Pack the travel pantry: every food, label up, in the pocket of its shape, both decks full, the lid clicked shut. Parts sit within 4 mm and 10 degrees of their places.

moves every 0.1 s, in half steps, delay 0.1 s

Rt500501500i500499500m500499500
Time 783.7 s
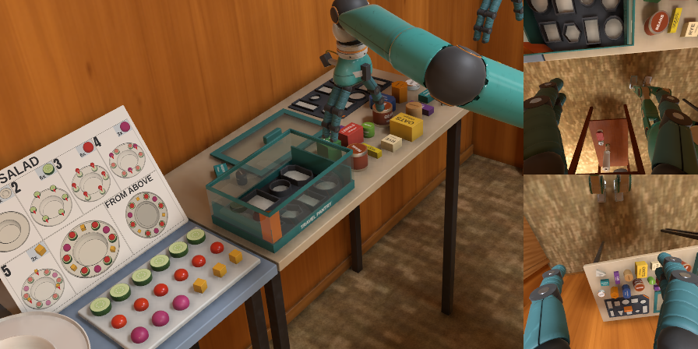C533 R619666636500600500424501435126t500425646i512574647m488574647e680624677 L527682568501600499576500565126t500575645i512426647m488426647e562628503

R502496503500504500500t500509500i500491500m500491500 L503498489
R507492508500510500500t500512500i500488500m500488500 L508498473
R510490510500514500500t500511500i500489500m500489500 L509498463e455616466
R514498513500518500500t500508499i500490499m500490499 L512500464e451632482
R518510520500526500500t500507500i500489500m500489500 L511502462e476592486
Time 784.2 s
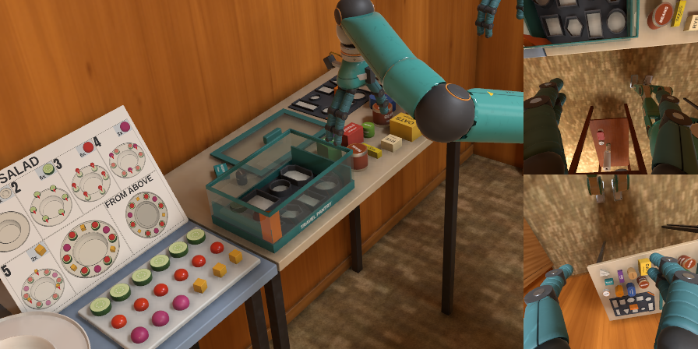C533 R621664637500600500419500441107t500437646i512561647m488561647e682623677 L529681563501600500577499564126t500575645i512426647m488426647e557642497

R523516524500530500500t500506500i500489500m500489500 L511500459e502540478
R524516523500530500500t500506500i500488500m500488500 L513496458e516510471
R522518522500528500500t500507500i500489500m500489500 L513498458e521498468
R519520521500526500500t500507500i500489500m500489500 L512498461e522496467
R518522520499526498500t500508500i500488500m500488500 L512498464e523492468
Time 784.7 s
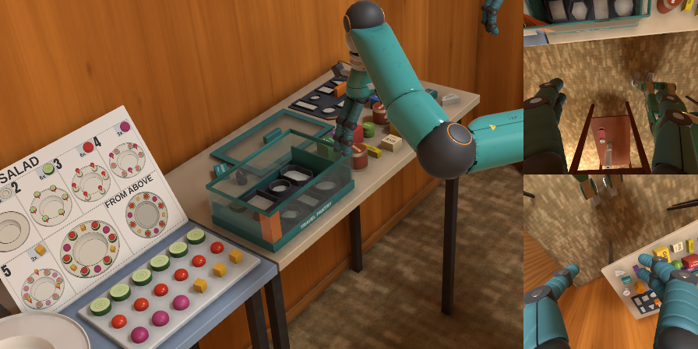C533 R627669643500600500406500465081t500447646i512545647m488545647e689624681 L532680551500600500576500565126t500575645i512426647m488426647e556655491

R519524521499526498500t500509500i500489500m500489500 L511498462e523496468
R523528524500530500500t500509500i500495500m500495500 L513498454499502498500e530496460
R527534528500536500500t500509500i500496500m500496500 L518498442e538496453
R531538531500540500500t500509500 L520494434e544498448
R534546536500548500500t500502499i500497499m500497499 L522494421e554496442
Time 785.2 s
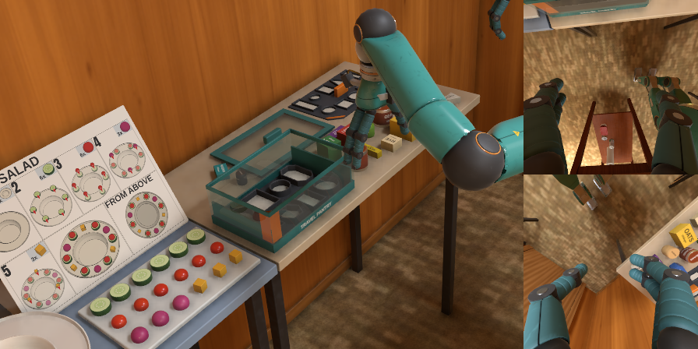C533 R633677650500600500400500495058t500459646i512534647m488534647e698627684 L536680538501600500577500564126t500575645i512426647m488426647e564654480

R540554542502554499500t500509498i500491498m500491498 L525494410e568492437
R543562544502556499500t500501500i500499500m500499500 L526494405e576494436
R543566544500558500500t500509499i500495499m500495499 L526494405e579494444
R542568545500558500500t500501501i500504501m500504501 L525494410e578494451
R542572545500556500500 L524494413e576494459
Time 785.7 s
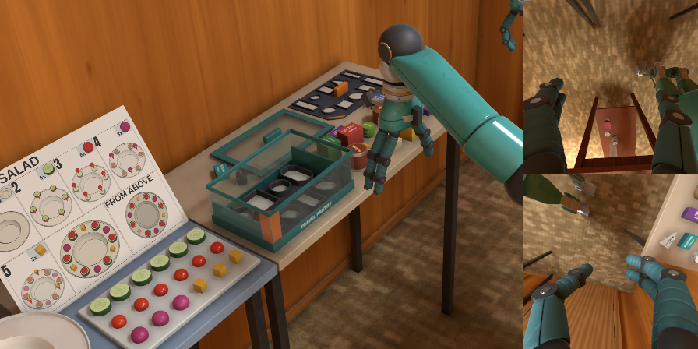C533 R644694662501600500411501546045t500467645i512529646m488529646e712632688 L543678513501600500576500564126t500575645i512426647m488426647e583653463

R541574544500554500500 L521494419e570496465
R538574538500552500500 L520496426e563494474
R527562528500538500500 L516496436e555494480
R516548516502520499500 L514498448e545496486
R507526508502508499500 L508498470e526498492
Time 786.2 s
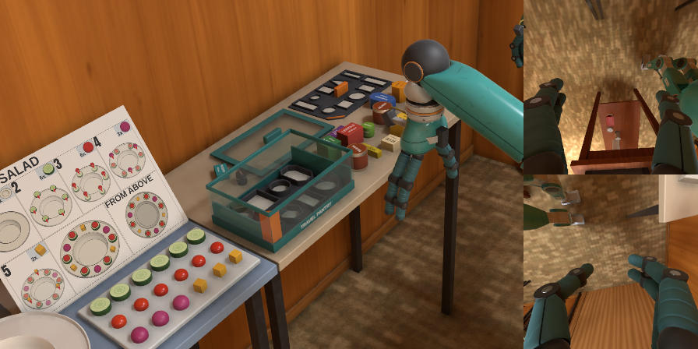C533 R653712672500600499440501580049t500466646i512532647m488532647e724640690 L549676492501600500577500564126t500575645i512426647m488426647e602651455

L502500487e510498497
R500500500
hold
hold
B501501500
B502504501
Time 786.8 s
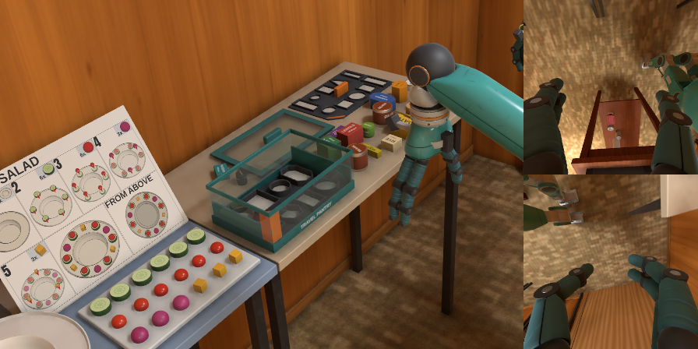C533 R654714673501600500441501581049t500466646i512532647m488532647e725641690 L550676490501600499577500564126t500575645i512426647m488426647e605651454

L498500501 B504508502
B506511502
B508514503
B510518504
B511521504
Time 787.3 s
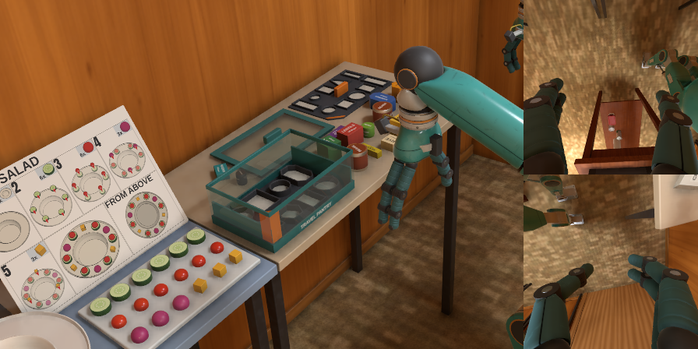C533 R646714671501600500440501580049t500466646i512532647m488532647e719641690 L545676487501600499576500565126t500575645i512426647m488426647e601651452

B512523504
B514525505
B515527506
B516530506
B517532506
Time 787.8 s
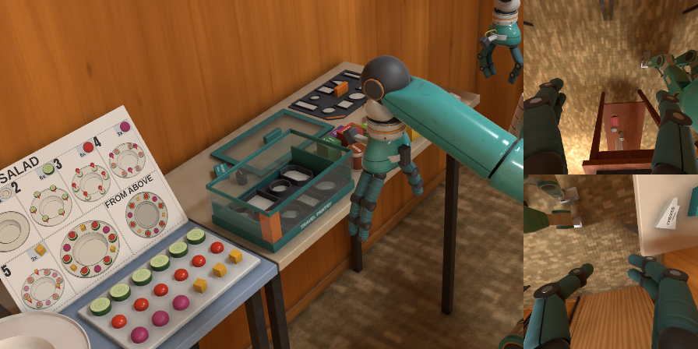C533 R629714667501600500439501579049t500466646i512532647m488532647e701641687 L531676482501600499575500567126t500575645i512426647m488426647e588651448

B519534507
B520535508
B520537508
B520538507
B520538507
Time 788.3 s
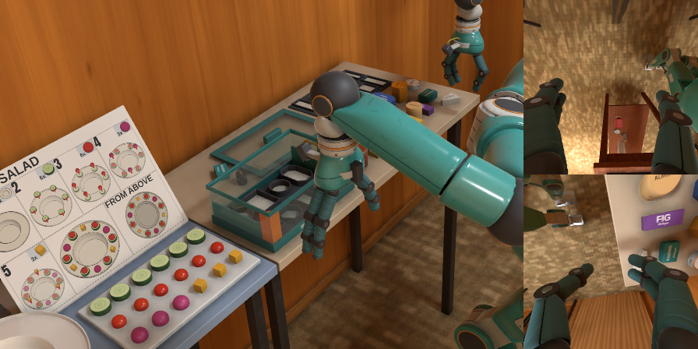C533 R604714661501600500437501577049t500466646i512532647m488532647e677641683 L511676473501600499573500569126t500575645i512426647m488426647e570651441

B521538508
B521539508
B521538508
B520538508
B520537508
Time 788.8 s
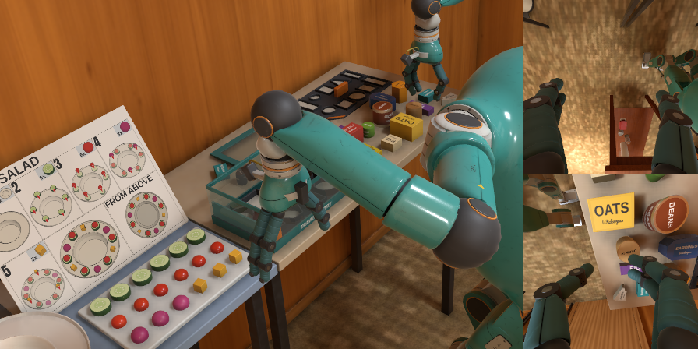C533 R577714654501600500434501575049t500466646i512532647m488532647e650641678 L490676463501600499571500571126t500575645i512426647m488426647e550651433

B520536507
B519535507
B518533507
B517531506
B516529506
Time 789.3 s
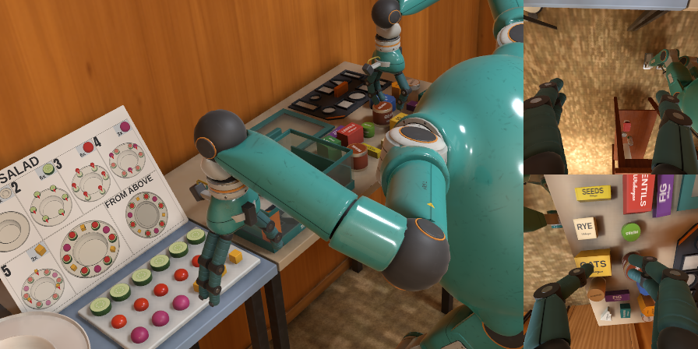C533 R553714646501600500432501574049t500466646i512532647m488532647e624641673 L471676453501600499569500573126t500575645i512426647m488426647e532651425

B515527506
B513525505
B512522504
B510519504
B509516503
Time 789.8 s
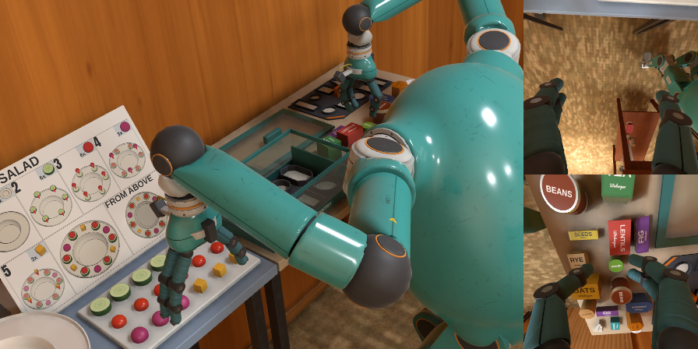C533 R536714641501600500431501572049t500466646i512532647m488532647e606641668 L458676446501600500567499574126t500575645i512426647m488426647e519651418

B507513503
B505510502
B503507501
B502503501
hold
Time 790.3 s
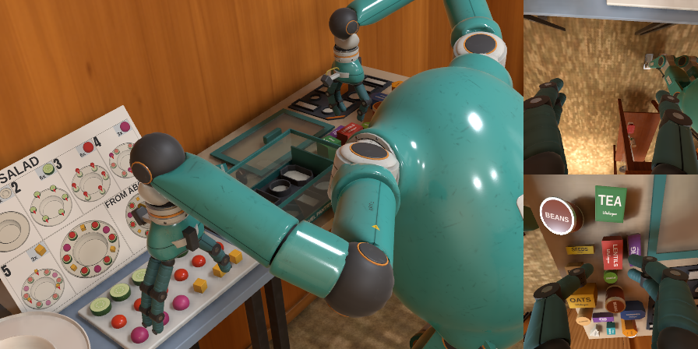C533 R529714638501600500430501572049t500466646i512532647m488532647e598641666 L453676442501600500567499575126t500575645i512426647m488426647e513651415

hold
hold
hold
R500504500
R498522501
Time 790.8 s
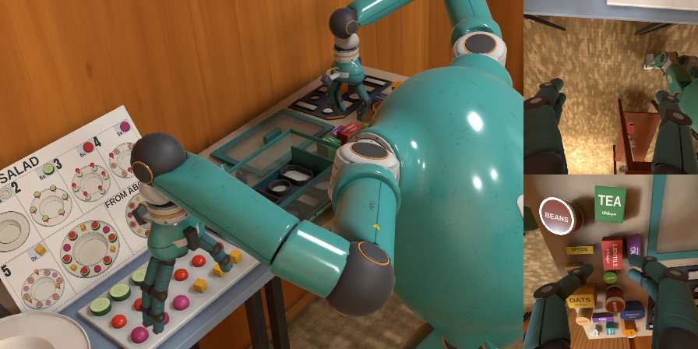C533 R529714638501600500430501572049t500466646i512532647m488532647e597641666 L453676443501600499567500575126t500575645i512426647m488426647e513651415

R497540502501502502500
R497546502
R498546501t500504500i500496500m500496500
R500536500t500505500i500490500m500490500
R500524500t500505500i500495500m500495500
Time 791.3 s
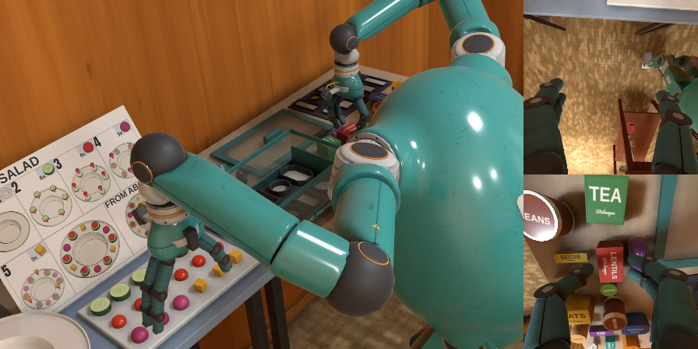C533 R529725639500600500431500572046t500468646i512531647m488531647e595646667 L453676443501600499567500575126t500575645i512426647m488426647e512651415

R500512500t500505500i500495500m500495500
Rt500505500i500496500m500496500
Rt500501500i500499500m500499500
Rt500508497i500493498m500493498
Rt500516494i500488496m500488496
Rt500519494i500486496m500486496
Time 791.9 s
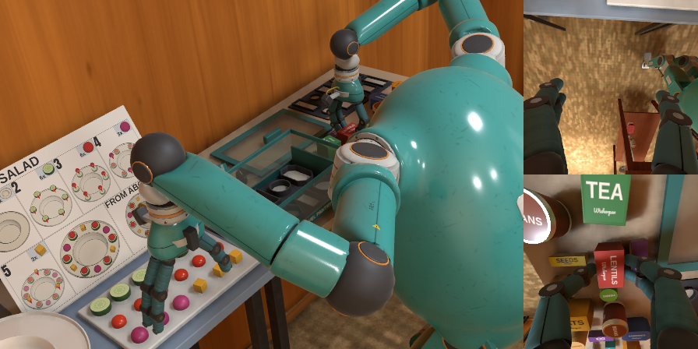C533 R529727639500600500431500572035t500473646i512525647m488525647e594647668 L453676443501600499567500575126t500575645i512426647m488426647e513651415

R500496500t500517494
R499480498i500486496m500486496
R497458495500498500500t500516495
R492432486500490500500
R487414473500480500500e493460488 Le500500500
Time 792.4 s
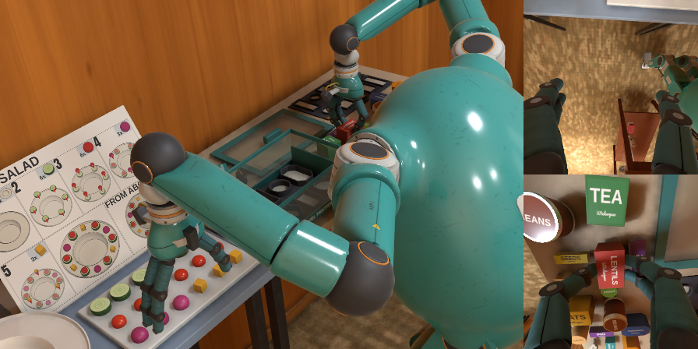C533 R529723638500600500430500572032t500475645i512524646m488524646e595645667 L453676443501600499567500575126t500575645i512426647m488426647e512651415

R481416462500470500500i500487496m500487496e478456485
R476426454499464498500e469468490
R474440450499462498500t500515495e460476490
R474454450500462500500e457480490
R474462450500462500500e456480488
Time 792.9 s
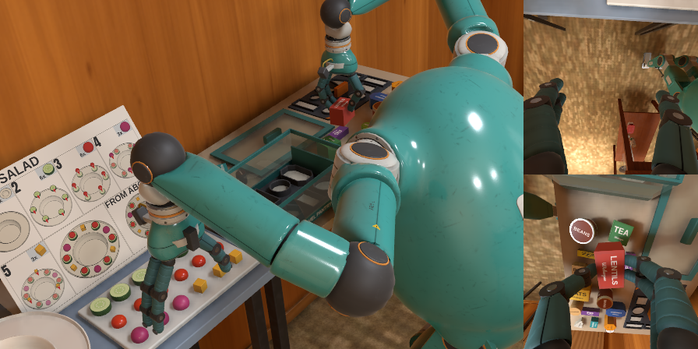C533 R524702628500600500413500549032t500475645i512524646m488524646e589636664 L453676443501600499567500575126t500575645i512426647m488426647e513651415

R477470451500462500500
R477474451500462500500
R474478450500464500500
R474484450498464501500
R474488450498462501500
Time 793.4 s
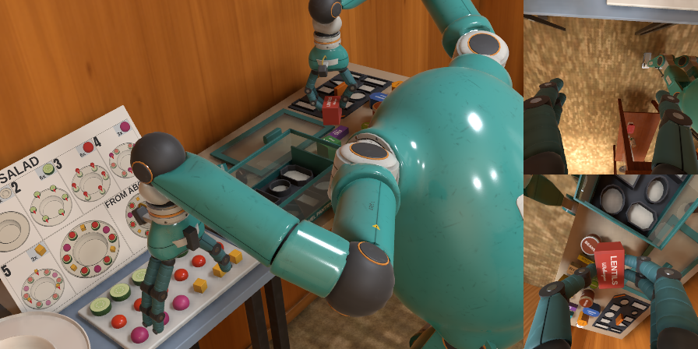C533 R517694614500600501401500515032t500474645i512524646m488524646e576632660 L453676443501600499567500575126t500575645i512426647m488426647e512651415

R477492451500462500500
R477494451500462500500
R474498450498462501500e453496478
R474504450498462501500
R477510451500464500500
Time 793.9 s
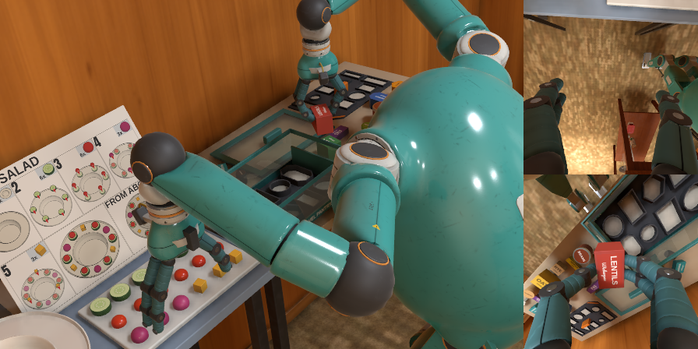C533 R510692600500600500402500479032t500474645i512524646m488524646e562631655 L453676443501600499567500575126t500575645i512426647m488426647e513651415

R477514451500464500500
R474520450500462500500
R475528452498462501500
R477540451499462503500
R477552451501464502500e449528471
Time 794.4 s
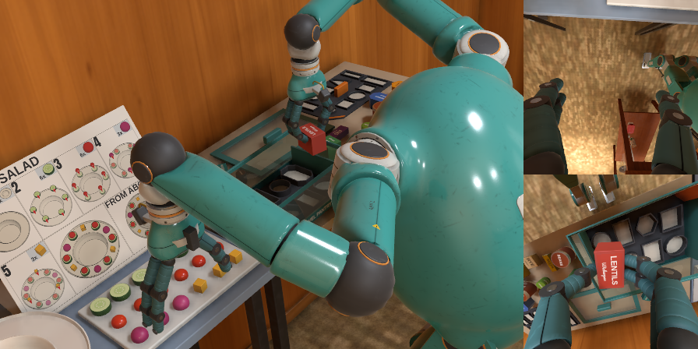C533 R504697586500600500416500445032t500474645i512524646m488524646e548635647 L453676443501600499567500575126t500575645i512426647m488426647e512651415

R481572458500468500500e451534470
R484584468500476500500
R491572480498486501500
R498550492498494501500
R502526499
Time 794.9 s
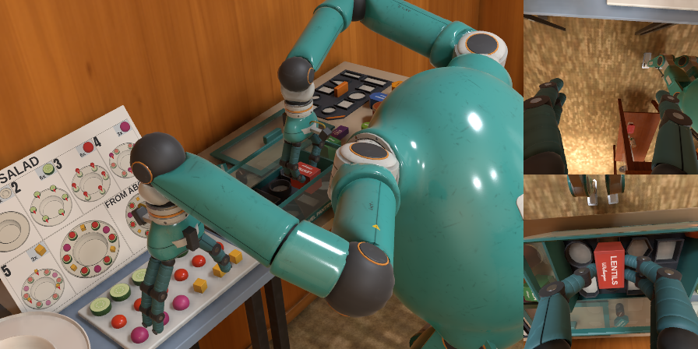C533 R499716576500600500433500426032t500474645i512524646m488524646e536645641 L453676443501600499567500575126t500575645i512426647m488426647e513651415

R500508500
hold
hold
hold
R501504502501500502500
R502508503
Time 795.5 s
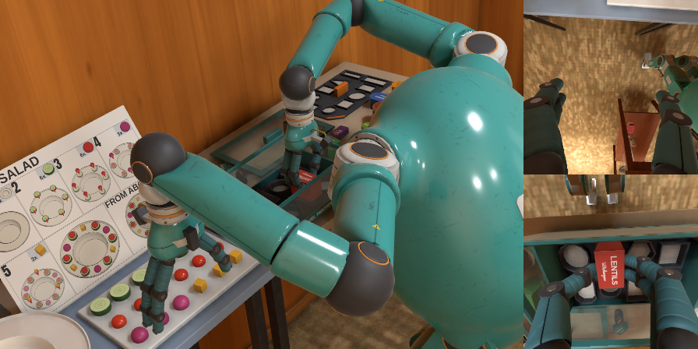C533 R499719576499600500434499425032t500474645i512524646m488524646e535647641 L453676443501600499567500575126t500575645i512426647m488426647e513651415

R505510504503500501500
R504510502
R500510500
R500510500
R500510500
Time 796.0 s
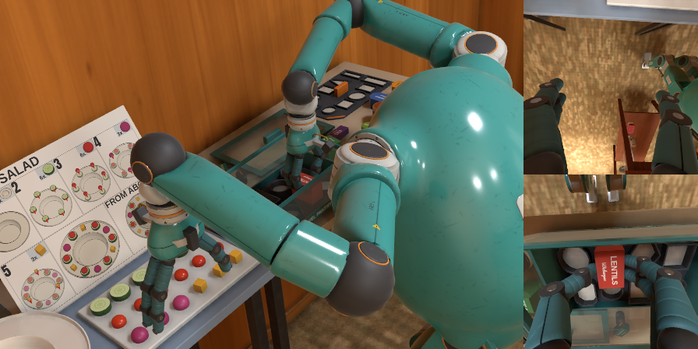C533 R499722577499600501434500425032t500474645i512524646m488524646e535648641 L453676443501600499567500575126t500575645i512426647m488426647e513651415

R500510500
R500510500
R500512500
R500512500
R500510500t500509498i500493498m500493498
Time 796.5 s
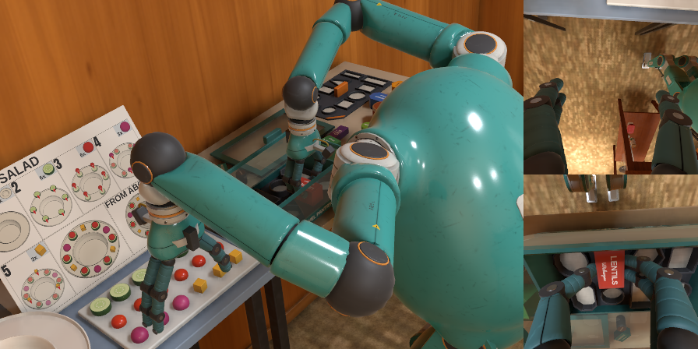C533 R499725577499600501434500425032t500474645i512524646m488524646e534650641 L453676443501600499567500575126t500575645i512426647m488426647e513651415

Rt500501500i500499500m500499500
Rt500499500i500501500m500501500
Rt500498500i500503500m500503500
Rt500497500i500503500m500503500
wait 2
Ri500502500m500502500
hold
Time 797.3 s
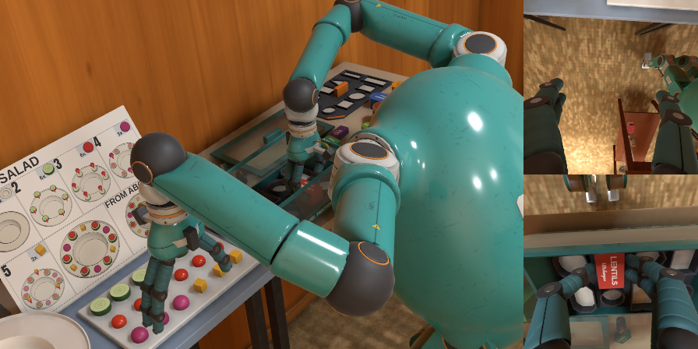C533 R499726577499600501434500425041t500470645i512528646m488528646e534651641 L453676443501600499567500575126t500575645i512426647m488426647e512651415

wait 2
R498482501t500499500
R495458503500502500500
R485434511500506500500
R473420522500510500500e517454502
R454422537500514500500e516458500
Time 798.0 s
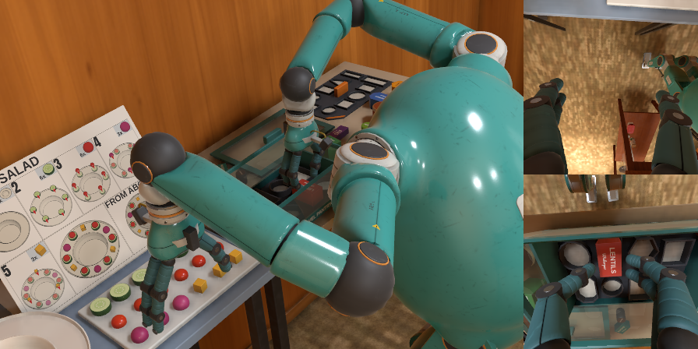C533 R498718578499600501432500427042t500469645i512529646m488529646e536646642 L453676443501600499567500575126t500575645i512426647m488426647e513651415

R438434549500520500500e508476498
R427456557501524497500e499490494
R418476562501526497500e489500488
R416494563500528500500e482508485
R417508565500528500500
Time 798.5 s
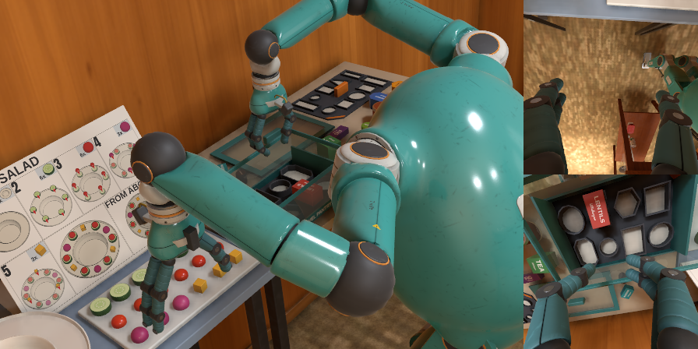C533 R480702591500600501419500441043t500469645i512529646m488529646e537641640 L453676443501600499567500575126t500575645i512426647m488426647e513651415

R417520565501526502500
R419534564501526502500
R424546561502526499500
R430558555502524499500
R440570545501520502500e464550456
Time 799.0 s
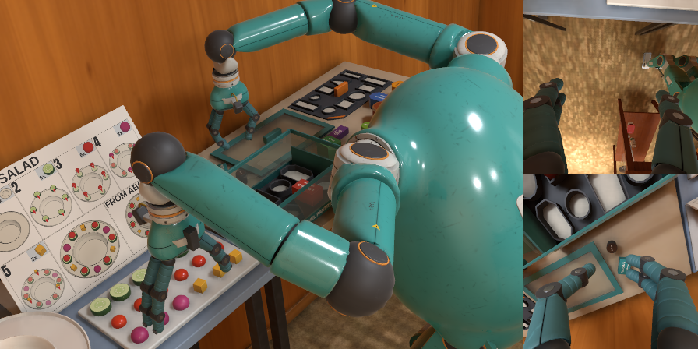C533 R458708608501600500407501464043t500469645i512529646m488529646e528649633 L453676443501600499567500575126t500575645i512426647m488426647e513651415

R453576536501514502500e468550456
R471568521503508501500
R486554508503504501500
R495528503
hold
